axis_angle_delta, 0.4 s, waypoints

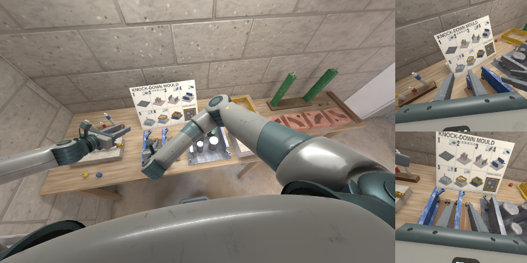R 501 135 963, 79 1 -62, 2 -100 1, 43. L 564 315 1048, 74 -35 -57, -43 -90 0, 43. Base. Head -9 57. Camera 124 -7 1617, 53 -8 -84, -15 -99 0

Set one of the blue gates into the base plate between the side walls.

right position: 0.5 0.7 -2.6; rotation: 0.11 -0.97 -0.19 3.1
left position: 0.0 0.0 0.0
base: 0.0 0.0 0.0
head: 0.1 0.0
